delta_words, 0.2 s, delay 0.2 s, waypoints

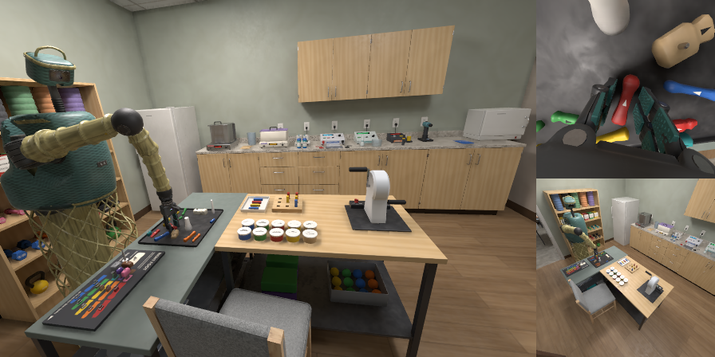R -635 698 1219, 1 100 0, -61 0 -79, 39. Base. Camera 712, -2 33 94, 100 6 0

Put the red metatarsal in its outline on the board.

R right 0 tipaway 0 close 31 B500500500
